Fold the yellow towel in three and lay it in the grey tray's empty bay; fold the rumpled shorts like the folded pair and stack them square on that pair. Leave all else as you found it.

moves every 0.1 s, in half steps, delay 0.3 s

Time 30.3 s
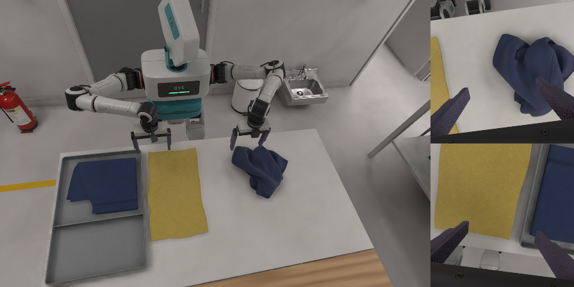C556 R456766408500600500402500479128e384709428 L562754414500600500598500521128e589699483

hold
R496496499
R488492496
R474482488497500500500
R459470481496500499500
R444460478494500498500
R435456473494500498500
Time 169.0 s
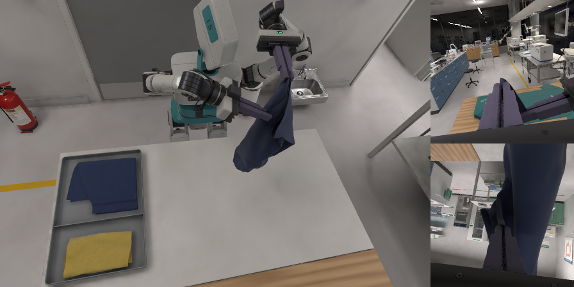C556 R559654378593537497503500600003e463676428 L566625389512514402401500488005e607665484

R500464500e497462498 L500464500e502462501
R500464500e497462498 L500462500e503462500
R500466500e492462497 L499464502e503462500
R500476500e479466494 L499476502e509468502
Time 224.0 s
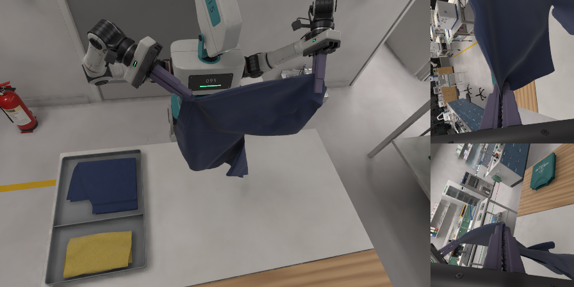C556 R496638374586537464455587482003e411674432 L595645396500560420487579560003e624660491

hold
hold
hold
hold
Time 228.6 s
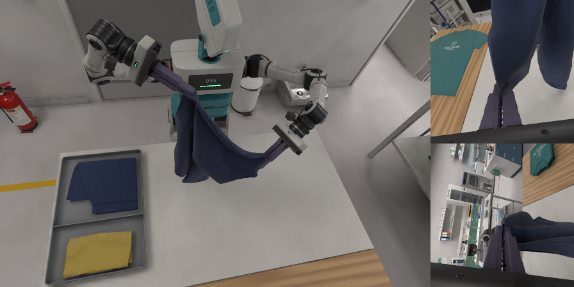C556 R498637377588538471461592501003e412673431 L559713363437565458454512588003e626690459

R499498502501500498500 L479516494505498506500
L491506498502498504500
hold
hold
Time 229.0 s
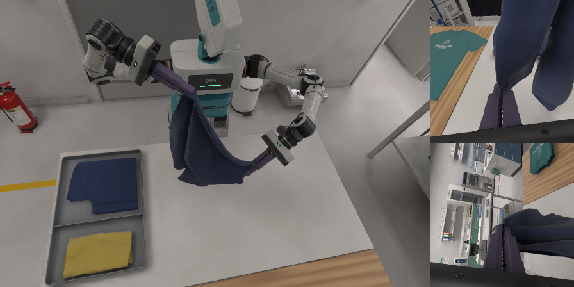C556 R498637377588538471462592503003e412673431 L551719360432562461450501587003e624692455

hold
hold
hold
hold
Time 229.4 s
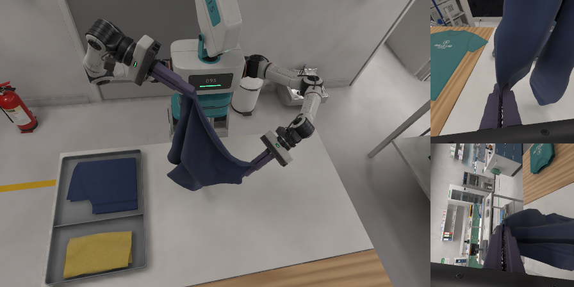C556 R497637377588537472462592503003e412673431 L550720360432561460450500586003e624692455

L503498500500500500527
L506496502500500500540
L520488507500500500540
L535482514500500500540
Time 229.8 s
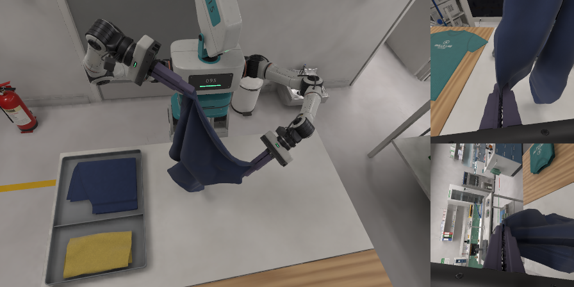C556 R497637377588537472462592503003e412673431 L551720360432561460450500586003e624692455

L555474524500500500540
L561470532500502500540
L541480522500500500521
L515494507
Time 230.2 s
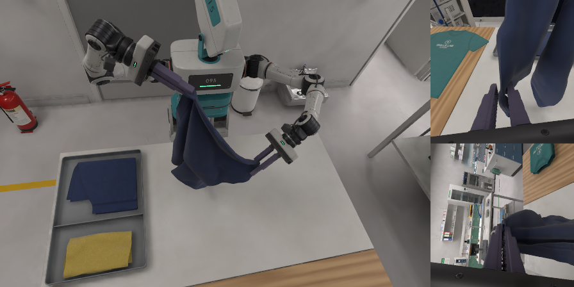C556 R497637377588537472462592503003e412673431 L558716363432561460450500586039e627692459

hold
R500500500
hold
hold
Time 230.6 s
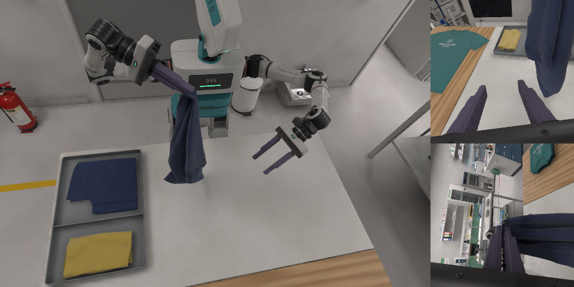C556 R497637377588537472462592503003e412673431 L563713366432561460450500586060e630692462

hold
hold
hold
hold
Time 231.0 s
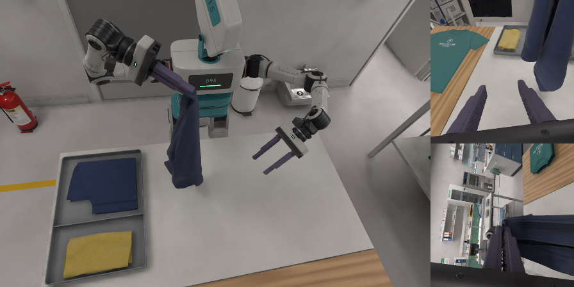C556 R498637377588537472462592503003e412673431 L563713366432561460450500586060e630692462

hold
hold
L506498509499500502500
L514498521498500506500
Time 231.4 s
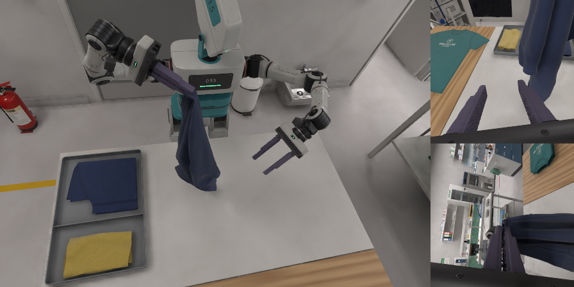C556 R498637377588537472462592503003e412673431 L563713366432561460450500586060e630692462

L527496541494500511500
L535496557491498516503
L535494572490498520500
L531496579489498522500
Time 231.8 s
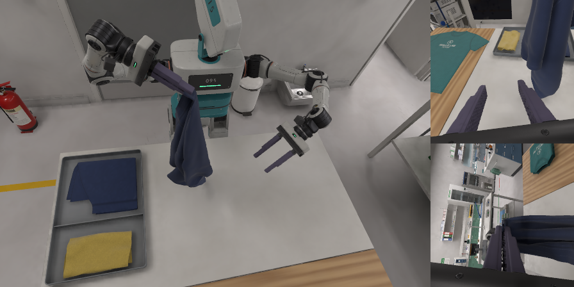C556 R497637377588537472462592503003e412673431 L566713370430558459450500586060e634695468

L519496577487498523500e540538599
L506496575487498523500
L491496571488498519500
L479498570489496517500
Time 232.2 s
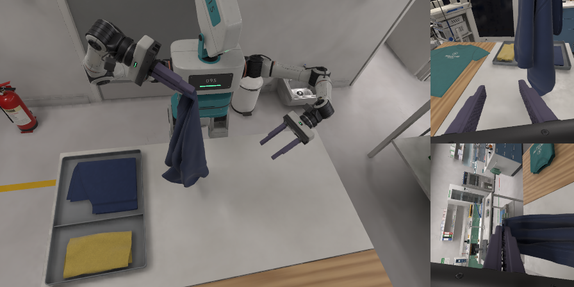C556 R498637377588537472462592503003e412673431 L572712386423542452447500585063e645703488

L469500567491496516500
L457502566492494514500
L446504562490494513500
L437504560490494513500
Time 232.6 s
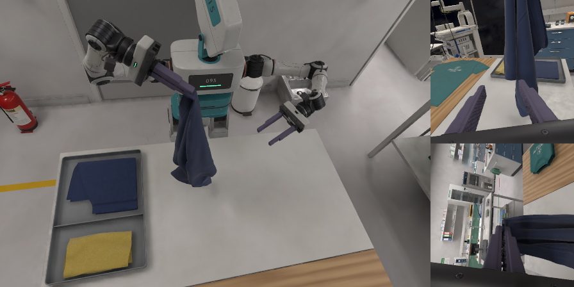C556 R498637377588537472462592503003e412673431 L569712402420527446444500583063e648710507

L433504552492496514500
L434504543493496512500
L450502530495498506500
L468500519498500503500
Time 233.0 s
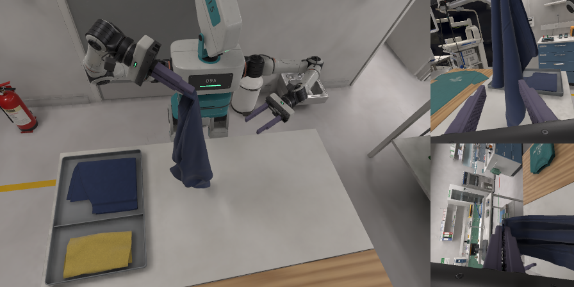C556 R498637377588537472462592503003e412673431 L557712413421517441440501580063e648713516

L484500508
L495500504499500502500
hold
L500500500
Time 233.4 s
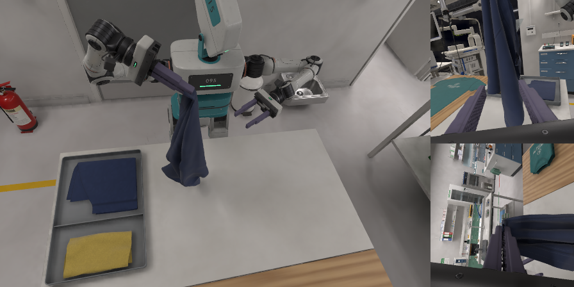C556 R498637377588537472462592503003e412673431 L548713419421511439439500579063e647713518

hold
hold
hold
hold
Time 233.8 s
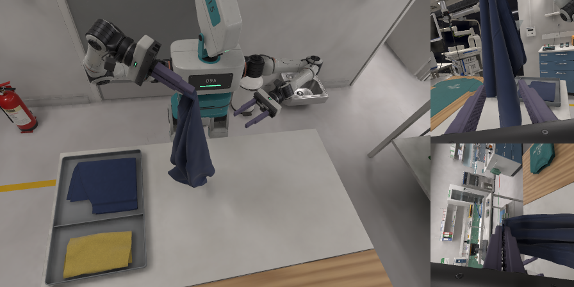C556 R498637377588537472462592503003e412673431 L548713419422510439438500579063e647713518

hold
hold
hold
hold
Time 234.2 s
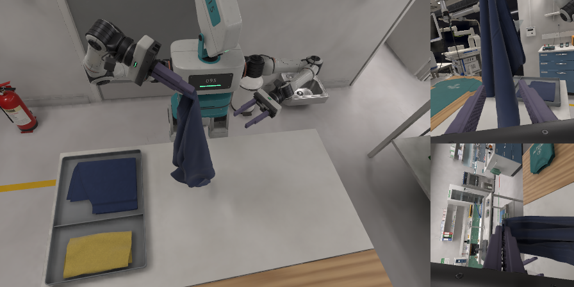C556 R498637377588537472462592503003e412673431 L548713419422510439439500579063e647713518

hold
hold
hold
hold
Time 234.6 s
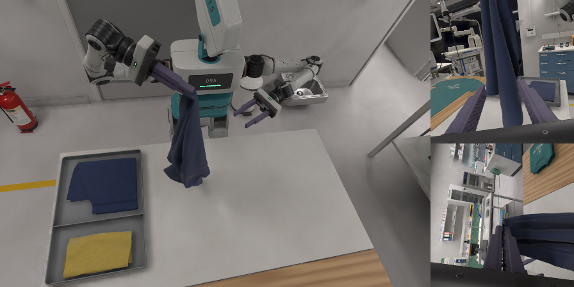C556 R497637377588537472462592503003e412673431 L548713419422510439439500579063e647713518

hold
hold
hold
hold
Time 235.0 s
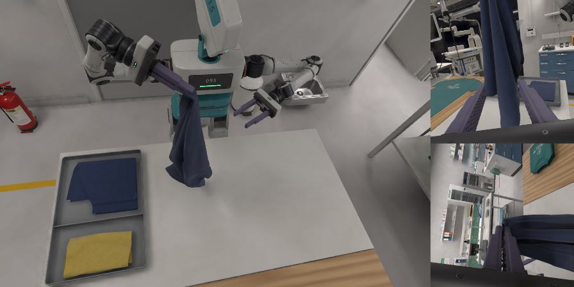C556 R498637377588537472462592503003e412673431 L548713419422510439439500579063e647713518

hold
hold
hold
hold
